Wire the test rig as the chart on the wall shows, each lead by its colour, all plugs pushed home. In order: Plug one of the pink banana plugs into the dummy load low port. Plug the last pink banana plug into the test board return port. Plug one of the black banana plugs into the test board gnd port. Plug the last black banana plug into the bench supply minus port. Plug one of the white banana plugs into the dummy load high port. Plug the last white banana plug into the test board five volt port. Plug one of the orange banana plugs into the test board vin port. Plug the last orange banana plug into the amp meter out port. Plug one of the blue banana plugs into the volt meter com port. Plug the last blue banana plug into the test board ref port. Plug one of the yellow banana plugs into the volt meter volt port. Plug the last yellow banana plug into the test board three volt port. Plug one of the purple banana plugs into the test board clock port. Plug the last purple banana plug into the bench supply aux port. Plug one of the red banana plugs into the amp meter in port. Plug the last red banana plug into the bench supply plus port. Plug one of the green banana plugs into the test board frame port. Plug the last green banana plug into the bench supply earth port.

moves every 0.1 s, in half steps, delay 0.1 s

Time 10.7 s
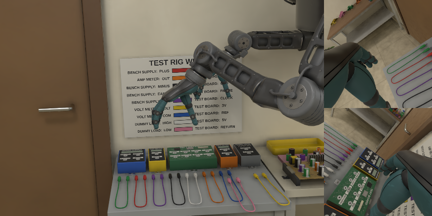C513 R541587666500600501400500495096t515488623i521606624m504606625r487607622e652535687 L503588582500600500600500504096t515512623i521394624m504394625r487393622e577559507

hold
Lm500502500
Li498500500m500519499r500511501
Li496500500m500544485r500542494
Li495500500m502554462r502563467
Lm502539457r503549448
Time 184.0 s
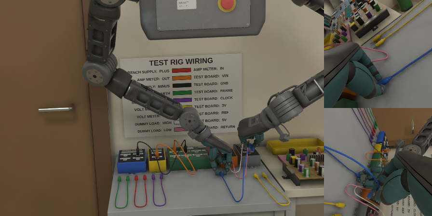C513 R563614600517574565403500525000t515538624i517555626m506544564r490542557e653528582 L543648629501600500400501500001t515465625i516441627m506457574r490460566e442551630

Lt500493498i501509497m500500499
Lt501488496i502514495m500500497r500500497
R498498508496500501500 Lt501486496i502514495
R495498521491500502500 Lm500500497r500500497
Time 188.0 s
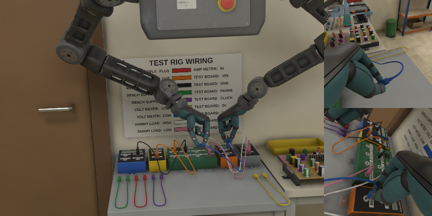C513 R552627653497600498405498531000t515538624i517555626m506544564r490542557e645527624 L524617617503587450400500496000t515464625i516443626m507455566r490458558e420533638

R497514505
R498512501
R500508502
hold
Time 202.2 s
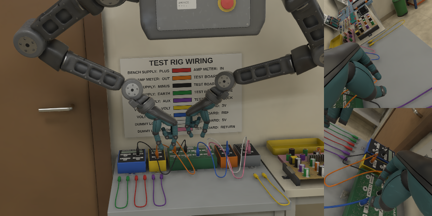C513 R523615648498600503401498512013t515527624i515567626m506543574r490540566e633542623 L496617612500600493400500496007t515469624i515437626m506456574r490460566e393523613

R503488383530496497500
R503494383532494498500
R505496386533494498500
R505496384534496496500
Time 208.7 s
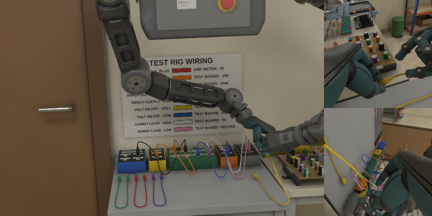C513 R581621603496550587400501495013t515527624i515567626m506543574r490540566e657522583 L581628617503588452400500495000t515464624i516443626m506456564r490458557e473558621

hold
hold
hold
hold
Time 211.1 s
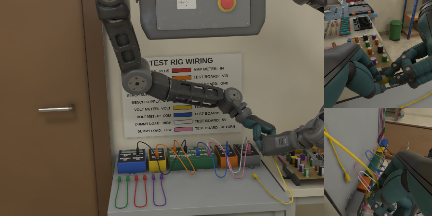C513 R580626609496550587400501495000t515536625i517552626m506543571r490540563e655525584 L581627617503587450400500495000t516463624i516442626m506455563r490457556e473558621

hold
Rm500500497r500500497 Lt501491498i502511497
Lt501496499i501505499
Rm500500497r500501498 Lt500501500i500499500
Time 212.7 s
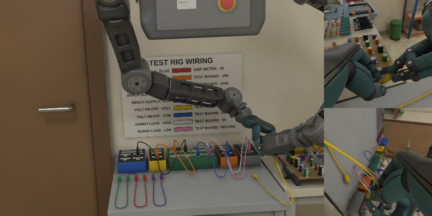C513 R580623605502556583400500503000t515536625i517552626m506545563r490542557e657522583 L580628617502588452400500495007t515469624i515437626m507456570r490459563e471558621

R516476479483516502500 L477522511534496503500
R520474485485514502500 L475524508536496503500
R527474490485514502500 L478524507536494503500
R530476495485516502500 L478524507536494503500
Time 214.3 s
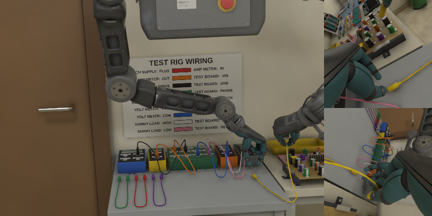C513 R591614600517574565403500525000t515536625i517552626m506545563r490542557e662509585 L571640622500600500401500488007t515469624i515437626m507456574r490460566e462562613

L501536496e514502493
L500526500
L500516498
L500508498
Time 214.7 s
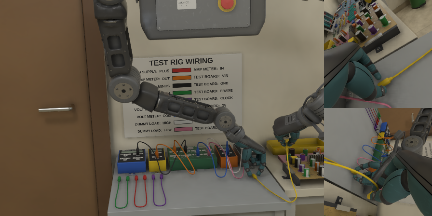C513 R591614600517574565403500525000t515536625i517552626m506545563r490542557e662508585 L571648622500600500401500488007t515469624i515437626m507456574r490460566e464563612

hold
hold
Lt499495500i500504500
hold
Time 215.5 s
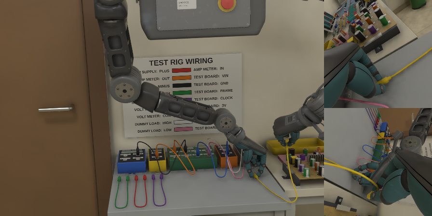C513 R591614600517574565403500525000t515536625i517552626m506545563r490542557e662509585 L571647621501600500401501488001t515464625i516441626m507456574r490460566e465563612

Lt501490496i502510495m500500497r500500497
Li502510497r500500497
L496496499m500500497r500500497
L497482497m500500497r500500497
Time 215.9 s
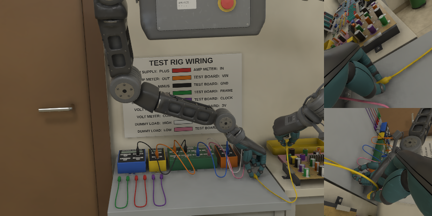C513 R591614600517574565403500525000t515536625i517552626m506545563r490542557e662509585 L571648621500600500401500488000t515463624i516442625m507456571r490460563e464563612

L499458496m500500497r500500497
L502434492m500500497r500500497
L500414492496500499500
L496402491486502498500m500500497r500499498
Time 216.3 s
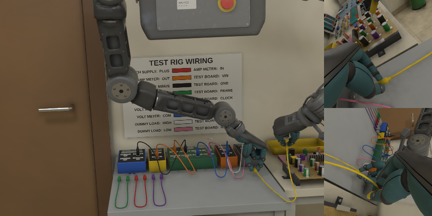C513 R591614600517574565403500525000t515536625i517552626m506545563r490542557e662508585 L571638620500600500401500488000t515463624i516442626m507456567r490460559e459563613

R498500501 L483406494480504499500
R495500505498500501500 L468424496478504498500m500500497r500499498
R483496508495500503500 L456450495482504499500e452482527
R469492517491502502500 L457472497485502500500e456484520
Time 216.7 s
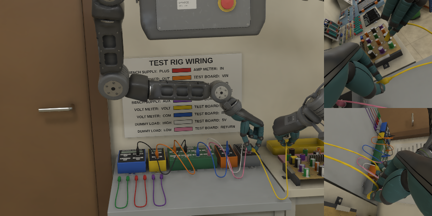C513 R590614600516575564403500525000t515536625i517552626m506545563r490542557e662508586 L566620618502599486401500490000t515463624i516442626m507456564r490458557e450559618

R449488528485502502500 L452488502486502498500t502491497m500499499r500498499
R430486540480502507500 L435496502482502497500
R415482550475502508500 L418500504480504499500
R407480557473502510500 L415502503478504498500
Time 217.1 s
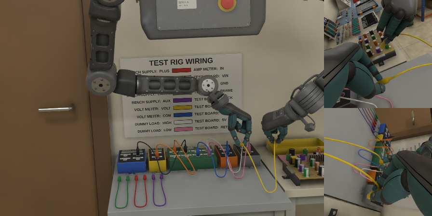C513 R578612606515583554404500527000t515536625i517552626m506545563r490542557e661511587 L554617617502597475400500492000t515463624i516442626m507455563r490457555e438556621

R415482567471502509500e486540529 L415502503478504498500
R428486580471504509500 L412502504478504498500
R445492591473504510500 L416500505478504498500
R464498590475502508500 L423502503480502499500
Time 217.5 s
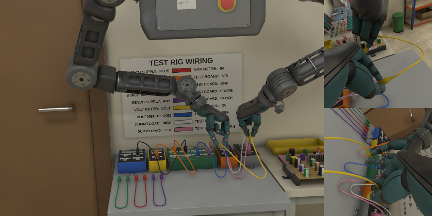C513 R561609621510593536404499529000t515536625i517552626m506545563r490542557e658519594 L536617618502592460400500495000t515463624i516442626m507455563r490456555e424550621

R481500582478502507500 L440502499484502500500
R486500569480502505500 L461502500488502499500
R488504571480502505500 L479500501492502500500
R485506589475502508500
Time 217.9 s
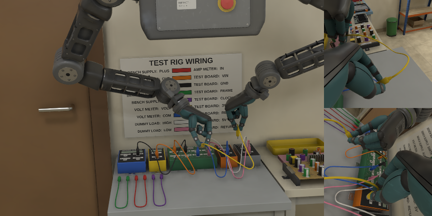C513 R556609637506597522404500529000t515536625i517552626m506545563r490542557e655522605 L525617618503587451400501496000t515463624i516442626m507455563r490456555e418547619

R483508605473504510500
R480516610471504509500
R482534593478502507500e460508585
R486552569488502505500
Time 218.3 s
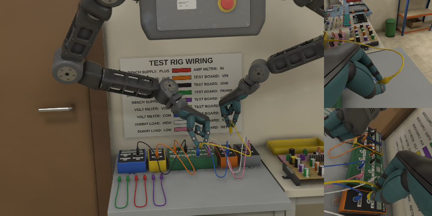C513 R552613658501600503405500531000t515536625i517552626m506545563r490542557e649524622 L524617617502587450400500496000t515463624i516442626m507455563r490456555e418547619

R494560538
R498552516
R500532506
hold
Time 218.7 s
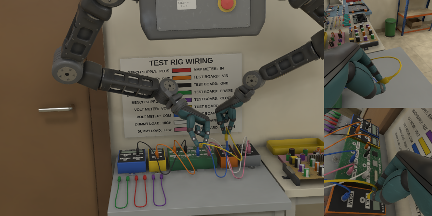C513 R551624665500600500405500532000t515536625i517552626m506545563r490542557e643528627 L524617617502587450400500496000t515463624i516442626m507455563r490456555e418547619

hold
hold
hold
hold
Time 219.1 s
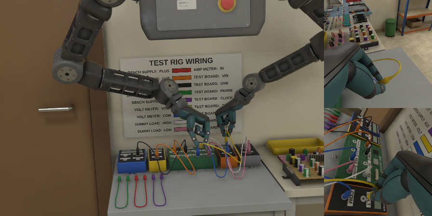C513 R551624665500600500405499532000t515536625i517552626m506545563r490542557e643528627 L524617617502587450400500496000t515463624i516442626m507455563r490456555e418547619

hold
hold
hold
R499510498493500496500
R495518497487500495500
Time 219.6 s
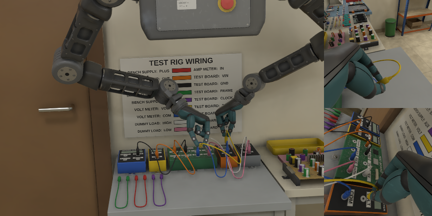C513 R551624665500600500405500532000t515536625i517552626m506545563r490542557e643528627 L524617617502587450400500496000t515463624i516442626m507455563r490456555e418547619

R494518500
R495516503
R497514503
R497512505
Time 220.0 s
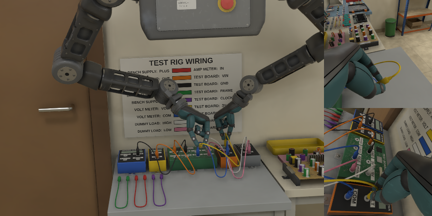C513 R550628665502600494405504532000t515536625i517552626m506545563r490542557e640530629 L524617617502587450400500496000t515463624i516442626m507455563r490456555e418547619

hold
Lt502492498i501510496
hold
hold
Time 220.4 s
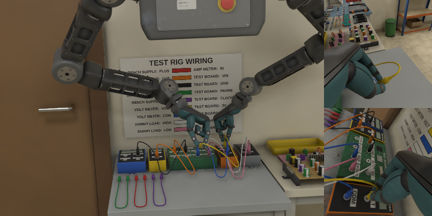C513 R550629665502600495405504532000t515536625i517552626m506545563r490542557e639530630 L524617617502587450400500496000t516464624i516443625m507455563r490456555e418547619

Lt501490497
hold
hold
R500508498
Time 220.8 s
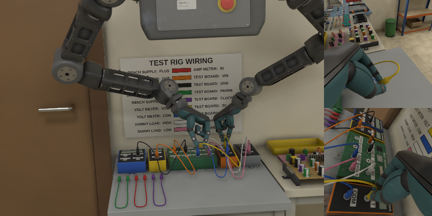C513 R550629665502600495405504532000t515536625i517552626m506545563r490542557e639530630 L524617617502587450400500496001t516465624i516443625m507455563r490456555e418547619

R503518497
R503524495
R503524495
R505526495
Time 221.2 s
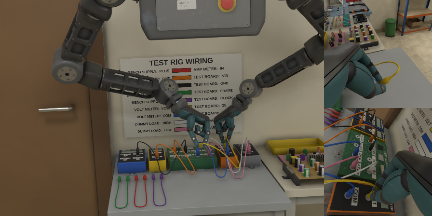C513 R550632665502600495405503532000t515536625i517552626m506545563r490542557e639531630 L524617618502587450400500496001t516465624i516443625m507455563r490456555e418547619

R504526493
R506524493499500498500
R506524491
Ri501491497m500500501
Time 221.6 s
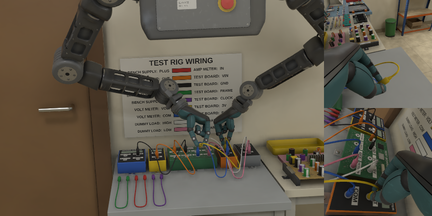C513 R550633666502600495405503532000t515535626i517551625m506545563r490542557e638532630 L524617618502587450400500496001t516465624i516443625m507455563r490456555e418547619

Lt500489497
Rr500500501
R504516493t501510497i501494498m500500502r500500502
R500506498t501502498i500503500m500499505r500499505
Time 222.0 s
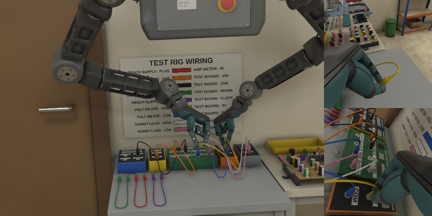C513 R550633666502600495405503532000t515535626i517551625m506545564r490542557e638532630 L524617618502587450400500496000t516464624i516443625m507455563r490456555e418547619

R500500500t501494499i498515501m500498508r500498507
R500500500t501492499i498518501m500499508r500498507
R500482502t500492500i498515499
R499452506t500496500i499505499
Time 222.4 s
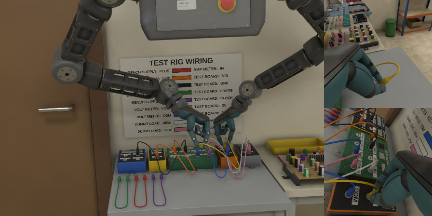C513 R550632665503600494405504532010t515529624i515565627m506543573r490540565e639531630 L524617617502587450400500496000t516464624i516443625m507455563r490456555e418547619

R499426498504498499500t500499500
R497414481513496499500
R495426449523492498500
R493450424530490495500
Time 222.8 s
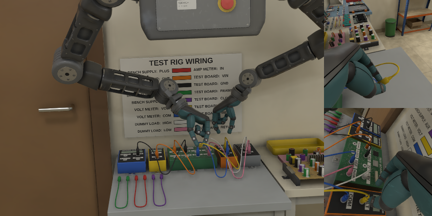C513 R549617664503600501405503530014t515526624i515567626m506543574r490540566e646526625 L524617618502587450400500496000t516464624i516443625m507455563r490456555e418547619

R491470405534488496500
R491480400536488497500
R491486399536488495500
R491488400536488495500
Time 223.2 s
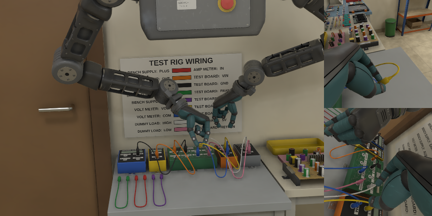C513 R548610645505597525403499522014t515526624i515567626m506543574r490540566e651528608 L524617617502587450400500496000t516464624i516443625m507455563r490456555e418547619

R492488401536488495500
R494488401538486495500e505508433
R492488401538486495500
R490488402538488495500
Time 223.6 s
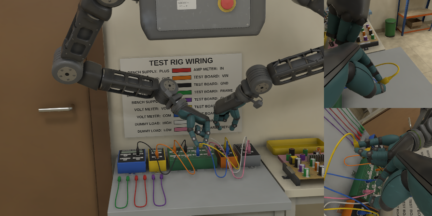C513 R546607625504587550401497513014t515526624i515567626m506543574r490540566e652531594 L524617617502587450400500496000t516464624i516443625m507455563r490456555e418547619

R481488404536488495500
R470488408536486495500
R448492429538486497500
R426498452538488497500
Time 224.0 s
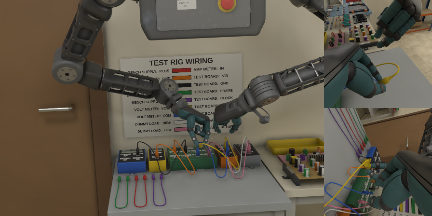C513 R542604606501571571400498504014t515526624i515567626m506543574r490540566e648537581 L524617617502587450400500496000t516464624i516443625m507455563r490456555e418547619

R419514479534490496500e431570478
R425530495528490495500e432562493
R451540506519492497500
R478538507
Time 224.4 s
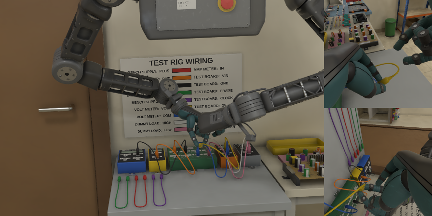C513 R526607602497552585400500496014t515526624i515567626m506543574r490540566e634549578 L524617617502587450400500496000t516464624i516443625m507455563r490456555e418546619

R499528506
R503512505500500500500
Lt499489496i501508497
hold
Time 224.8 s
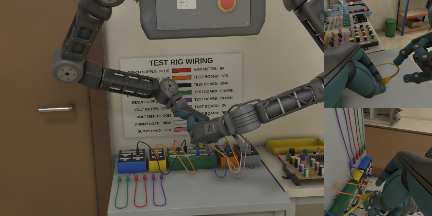C513 R524611603496550586400501495014t515526624i515567626m506543574r490540566e633550579 L524617617502587450400500496000t515464624i516443625m507455563r490456555e418546619

hold
R500500500 Lt501491497
hold
Rt500503500i500496500
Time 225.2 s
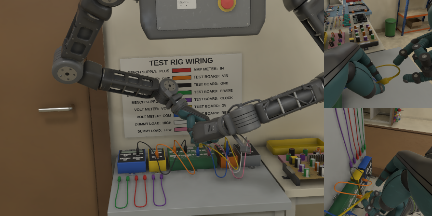C513 R524611603496551586400501495014t515526624i515567626m506543574r490540566e633550579 L524617617502587450400500496000t514463624i516442625m507455563r490456555e418546619

R498512516t500505500i501494500
R494526540t500505500i501493500
R493524542t500504500i501493500
Rt500504500i501494500
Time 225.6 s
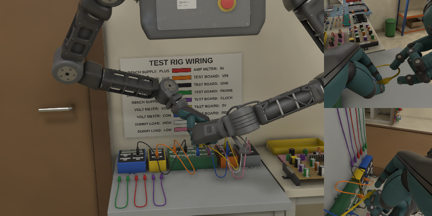C513 R524615608496550586400501495006t515531624i516561626m506543574r490540566e631552581 L524617617502587450400500496000t514463624i516442625m507455563r490456555e418546619

Rt500504500i501494500
Rt500504500i501494500
Rt499504500i500494499
Rt500505500i500499499
